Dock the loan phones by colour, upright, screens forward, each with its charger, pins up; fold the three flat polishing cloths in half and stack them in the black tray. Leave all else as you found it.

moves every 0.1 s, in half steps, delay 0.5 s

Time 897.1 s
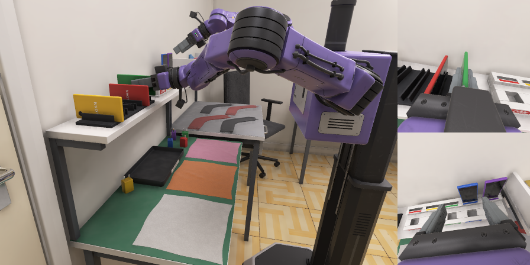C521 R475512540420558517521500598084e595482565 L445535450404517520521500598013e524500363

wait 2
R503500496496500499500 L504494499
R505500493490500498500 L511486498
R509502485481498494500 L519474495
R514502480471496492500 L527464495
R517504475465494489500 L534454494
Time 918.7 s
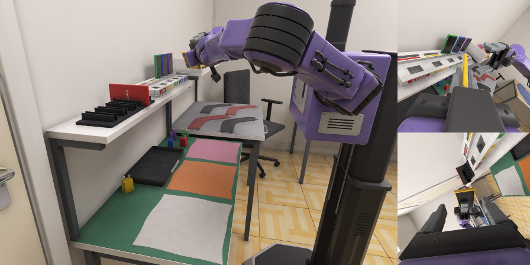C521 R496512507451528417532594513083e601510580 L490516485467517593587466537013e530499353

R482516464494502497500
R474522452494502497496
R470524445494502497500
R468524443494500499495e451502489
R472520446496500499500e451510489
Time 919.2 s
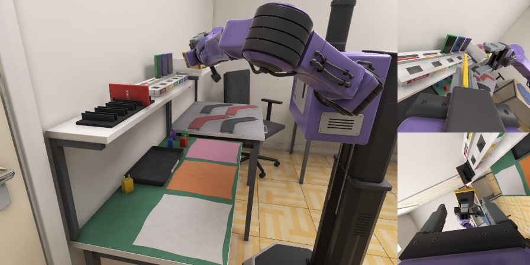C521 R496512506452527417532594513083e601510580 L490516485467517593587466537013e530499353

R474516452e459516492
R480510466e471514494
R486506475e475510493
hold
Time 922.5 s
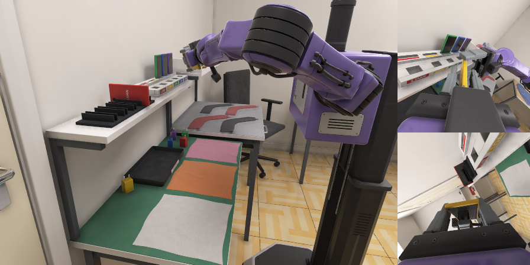C521 R487519490452525416534594508064e586511576 L490516485467516593587466537032e530500353

R498498500504502501500 L521490421498496500500
R495498503508502501500 L512498425496490501500
R489496504517502505500 L492508433493482505500e552492461
R484496507525504507500 L474520442491472506500e532510469
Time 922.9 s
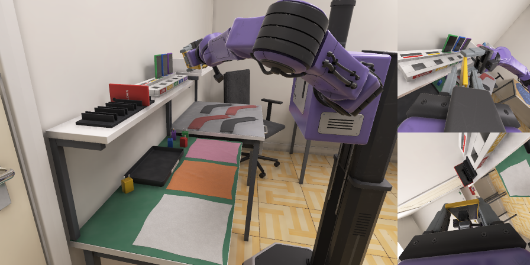C521 R487519490452525416534594508064e587511576 L492515478467516593587466537032e533499348

R478496508533504510500 L459530449488466508500e512522478
R474494509539506509500 L452536452488460508500e499528486
R473492511541506510500 L448538452488458510500
R473492513543506512500 L448538452488458510500
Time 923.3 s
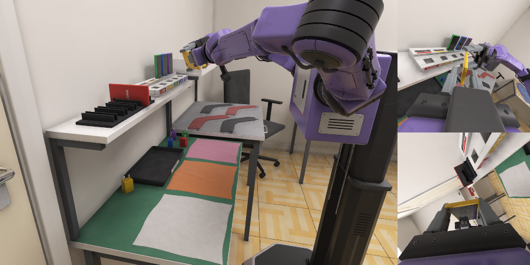C521 R486519490451527417533594511064e587510576 L496514465464517592586467540032e545496338

R475492514543506512500 L448538452488458510500
R473492515543506512500 L448536452488458510500
R473490515543506512500 L448536450488456510500
R473490515543506510500 L448536450488456512500
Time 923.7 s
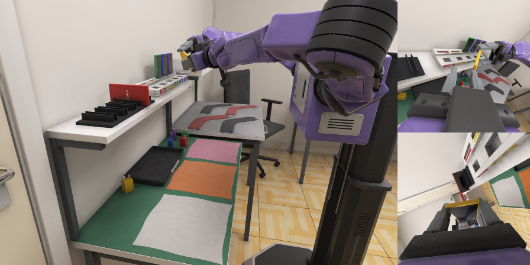C521 R483518491448539424529592528064e585504574 L489519457446520582578474557032e548498334

R473488515543506512500 L448536450488456510500
R475490516543506512500 L450536450488458510500
R473488515543506512500 L450536450488458510500
R475488516543506512500 L454536451488458510497
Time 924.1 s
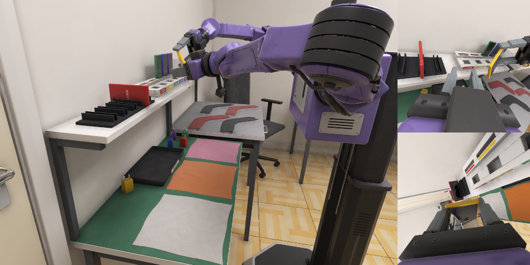C521 R478517494442553438524584549064e583495569 L480525448427522565563482576032e547502333

R473488515543506512500 L461530458488464510500
R473488515543506512500 L468524465490470508500
R475486516543506510500 L478516476495480505500
R475484516545506510500 L488510486498488502500
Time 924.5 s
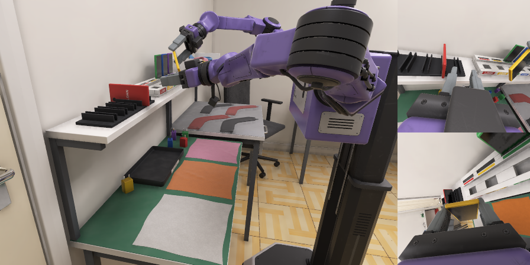C521 R473515496437562454520571567064e582487563 L472531440413521544543491590032e543502336

R475484516544506512500
R475484514543506512500
R475484516543506512500
R475484516543506512500
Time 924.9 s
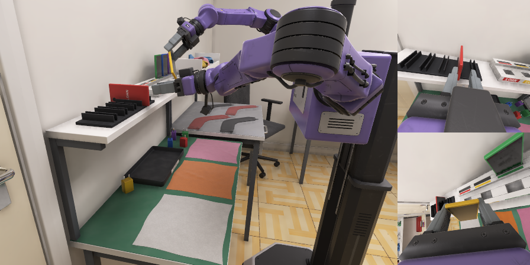C521 R469514499431567472519554582064e580479556 L465536433405518525525499597029e538502341

R473484515543506512500
R473484515541504512500
R469490514535504509500
R463494513529504508500
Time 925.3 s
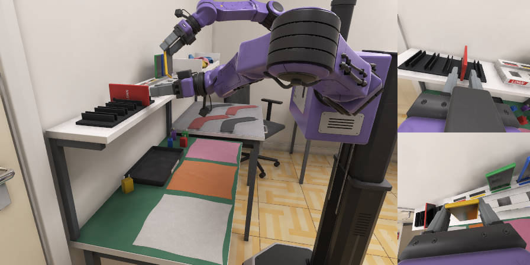C521 R464511501426567492519532593064e579472547 L464537432404518521521499598029e536502342

R457504514519502506500
R451512513
R453518512504500503500
R457520510e468518484
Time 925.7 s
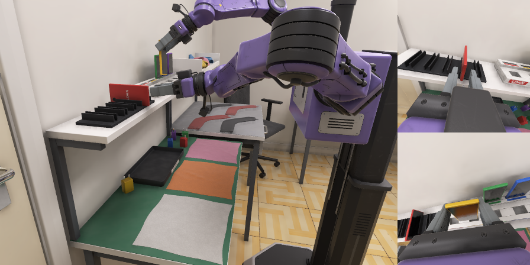C521 R460509504422562510520510597064e578468538 L464537432404518521521499598029e536502342

R470518507
R483516503
R494510501
R498508502
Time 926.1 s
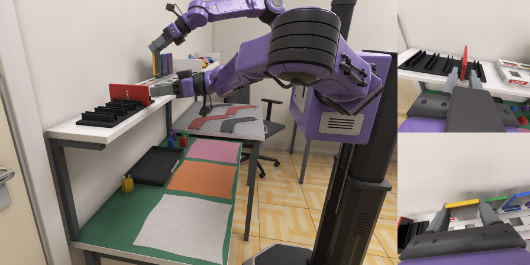C521 R452510506420558517521500598064e573468532 L464537432404518521521499598029e536502342

hold
R500502500
hold
hold
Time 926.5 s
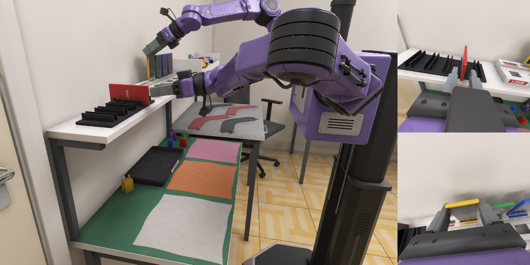C521 R447513507420558517521501598064e568471530 L464537432404518521521499598029e536502342

hold
hold
hold
R502500500
R502502500
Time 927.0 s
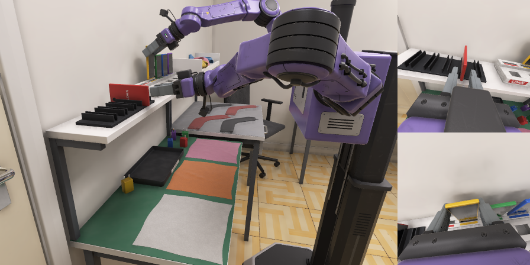C521 R447514507420558517521501598064e568471530 L464537432404518521521499598029e536502342

R502504500
R500508500
R500510498
R500514498
R502514498
R502518500
R502518500
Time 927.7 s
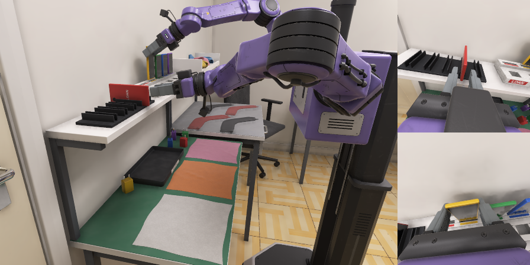C521 R447514507420558517521501598064e568471530 L464537432404518521521499598029e536502342

R500522500
R500522500
R500524500
R502520500
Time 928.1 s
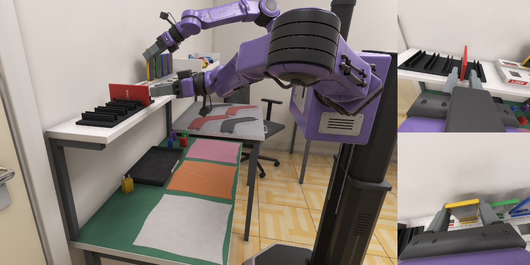C521 R447517507420558517521501598064e568471530 L464537432404518521521499598029e536502342

R502516500
R502510500
hold
R500502500
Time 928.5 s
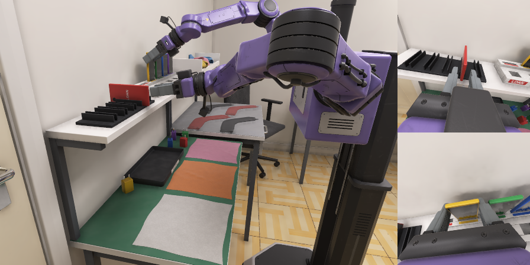C521 R447521507420558517521501598064e567472530 L464537432404518521521499598029e536502342

hold
hold
hold
R502500500500500500510
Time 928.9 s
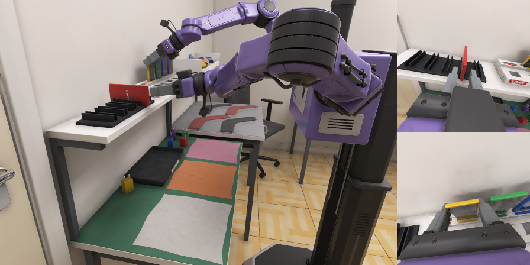C521 R447523507420558517521501598064e566472530 L464537432404518521521499598029e536502342

R502500500500500500507
hold
R500500500
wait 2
R502498498 L494500501
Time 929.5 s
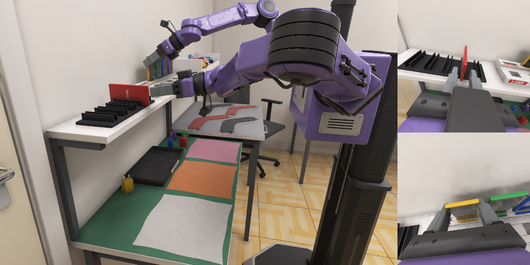C521 R447524507420558517521501598065e566472530 L464537432404518521521499598029e536502342

R507494497 L487502504
R513488496 L472504507
R519482497 L462508509
R523478496 L449508511500500502500
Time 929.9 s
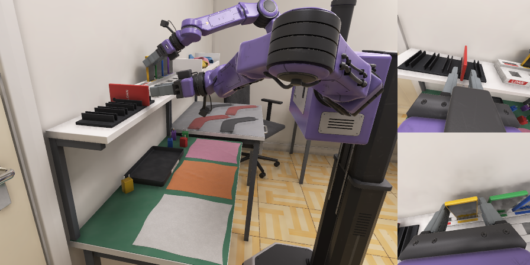C521 R447523507420558517521501598071e566472530 L464537432404518521521499598029e536502342

R527476495 L442510514498500502497
R528474493 L439510513
R528472493 L439512513
R527476495 L442512514
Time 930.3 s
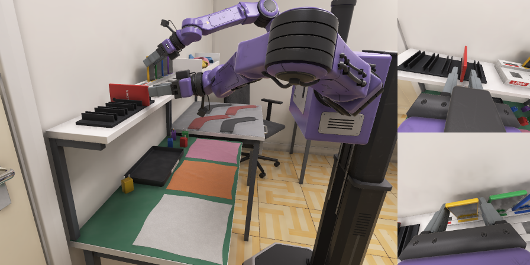C521 R448523507420558517521501598071e567472530 L462537432404518521521499598029e536502343

R525478495 L449510513
R519484495 L460506509
R513486496 L472504507
L485502503
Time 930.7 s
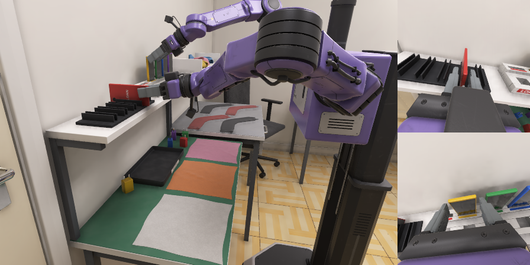C521 R452519506420558517521501598071e571469531 L453538434404517521521500598026e532502348

hold
L498500500
hold
hold
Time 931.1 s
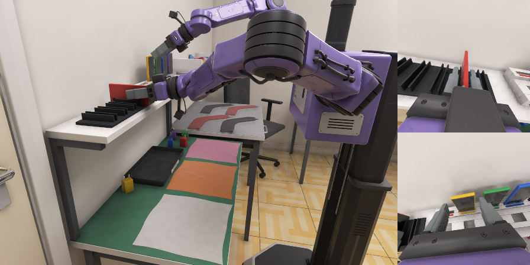C521 R456515505420558517521501598071e575467531 L444540436404517521521501598026e529502353

L500500500500500500474
hold
hold
hold
hold
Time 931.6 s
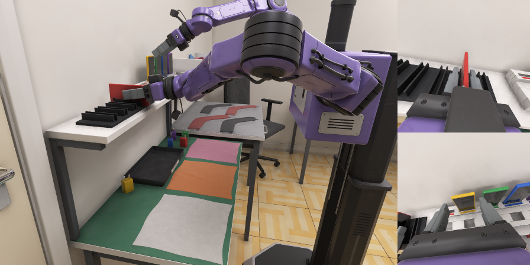C521 R457514505420558517521501598071e575467532 L442541437404517521521501598026e528502354

hold
R506500501 L500498500
R510498502500500500505 L500494500
R520496502 L500488500
R528494501500500500509 L500482500
R536492503 L502478500
R540490503500500500504 L502476500
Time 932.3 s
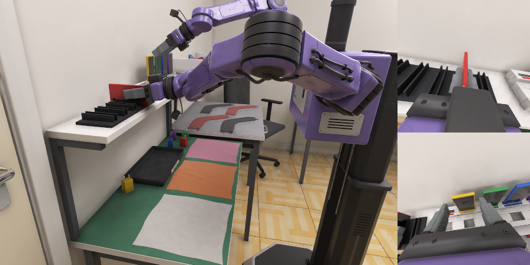C521 R457514505420558517521501598071e575467532 L442541437404517521521500598013e528502354

R540490503 L502476500
R538492503 L500478500
R530494502e526488501 L500482500
R520496502e519492497 L500486500
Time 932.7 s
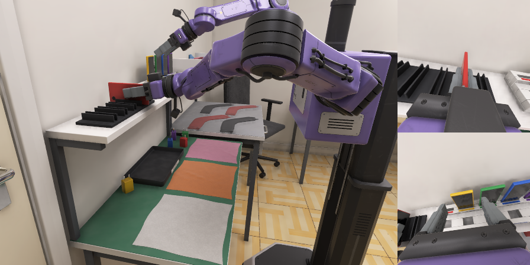C521 R460514505420558517521500598080e577466533 L442539437404518521521500598013e528501354

R512496500e511494496
Re504498499
R502500500
hold
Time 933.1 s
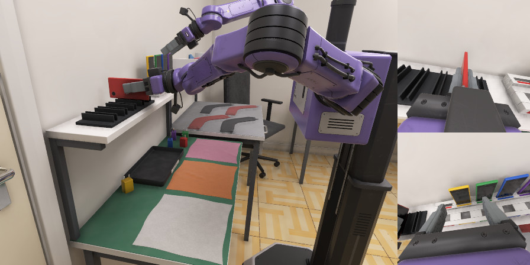C521 R467512506420557517521501598084e583464535 L442535437404517521521500598013e529500353

hold
hold
R502500500498500500500 L504494499
R504500501494500499500 L507490497
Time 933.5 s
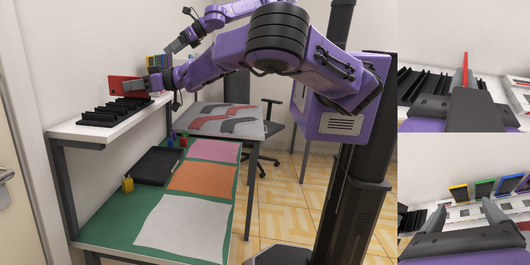C521 R469512506420558517521501598084e586463535 L442534437404517521521501598013e530499353

R508500500489498496500 L513480496
R512502500481498494500 L519472495
R518502499475496493500 L527462495
R520504500469496492500 L531456496
R522504500465494491500 L535454498502502500500
R524504501461494489500 L538454503502504498500
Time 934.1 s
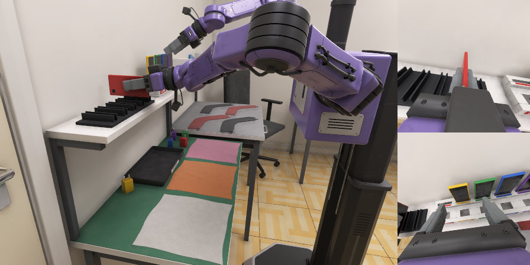C521 R469512506420558516521502598084e586463535 L443533437404517521521500598013e530499353

R524502501461494489500 L538460513504508499500
R524502501461496489500 L540468524505514497500
R524502501461496491500 L540478536507520495500
R524504501461494491500 L541484544507524493500
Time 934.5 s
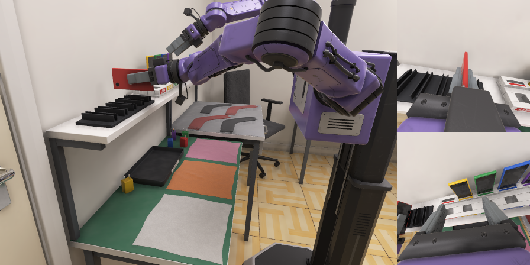C521 R472512506423563506520515597084e587465541 L447527436404517521521500598013e533497351

R525502499461494491500 L541490552507528493500
R524502501461494489500 L542494557509530494500
R524500501461494489500 L544494559509532494500
R524500501461494489500 L544496557510532492500
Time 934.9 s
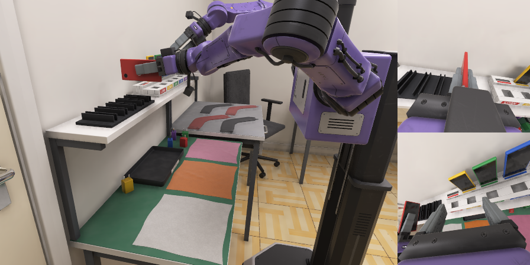C521 R476513506427567489519535592084e589471552 L453521438405518526526498596013e536495348

R525500499461494489500 L544496557510532492500
R525500499461494489500 L544494557509532494500
R524500501461494489500 L544494557509532494500
R524498501461494491500 L544496557509532494500
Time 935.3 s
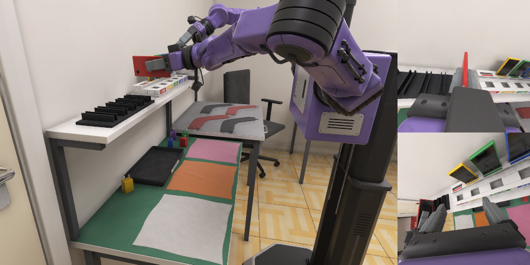C521 R480513506431567472518554582084e591478561 L460520447411520542541492591013e537494346

R524498501461494491500 L546494558510532492500
R524496501461494491500 L546494558510532492500
R526498501461494489500 L547494556510532492500
R526498501461494489500 L545494555509532494500
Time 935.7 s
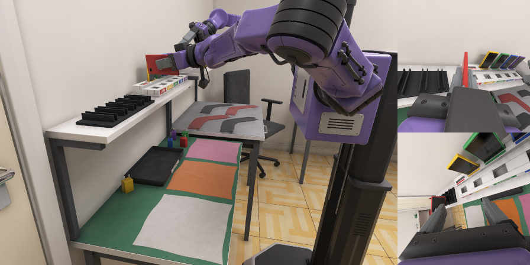C521 R484514506437563455520570569084e593486568 L467519456421521558556485581013e537495346

R524496501461494489500 L545494555509532494500
R524496502461496491500 L547494556509532494500
R524496502461496491500 L547494554510532492500
R524496502463494491500 L543494551510530492500
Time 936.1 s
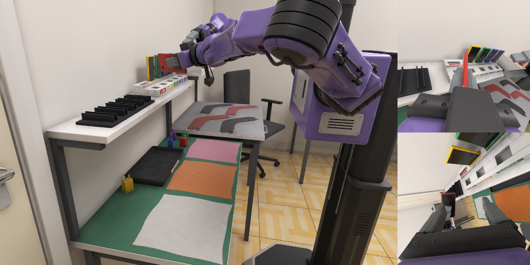C521 R488513506442555440522582553084e595495573 L475518466434521572569478569013e536495347

R520496502467494492500 L539494544507526493500e481518517
R516496501473496493500 L534496537507522495500e481522515
R512498502481498494500 L523496527505516497500e484518511
R510498500487498495500 L517496519504512499500e490508508
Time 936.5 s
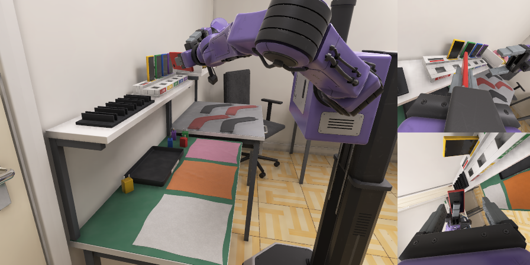C521 R492513506447543427527590534084e598502577 L482517475450519584579472554013e534496349

L510498510502506498500e495504505
Le498504502
hold
hold
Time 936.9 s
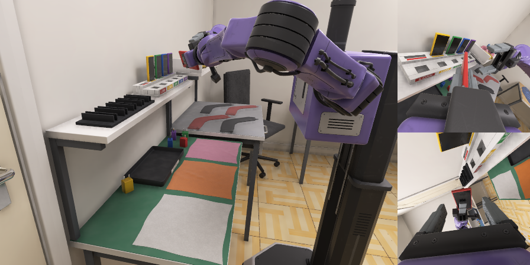C521 R495512507450531419530594518084e600508579 L489517483463517591585467541013e531499352

hold
R496502491
R489506482498498500500
R480512466
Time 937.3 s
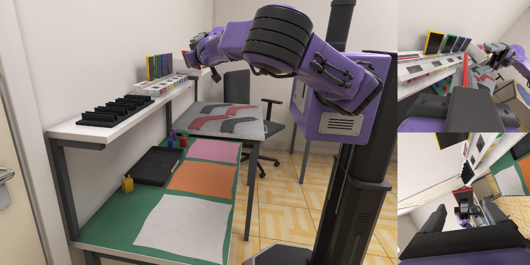C521 R496512507451529417532594514084e601510579 L490517485467516593586466537013e530500353

R470516454498496500496
R466518443e450492486
R466518441500498500497e448498486
R470518445e453508489
R474516454e457512490
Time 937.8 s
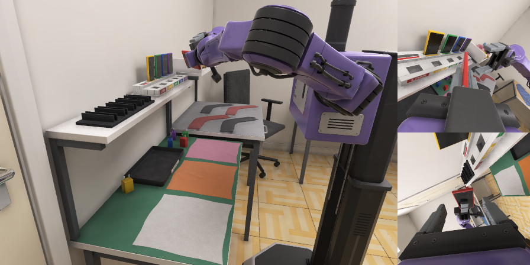C521 R496512505452528417532594514084e600509579 L490516485467516593586466537013e530500353

R480512466e467510492
R486508475e477508494
hold
hold
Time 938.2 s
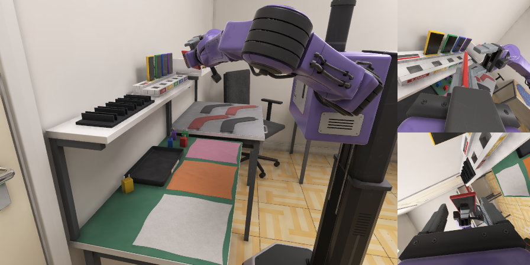C521 R490515497453528416532594514077e592508577 L490517485467516593586465537013e530500353

hold
R502500498
hold
hold
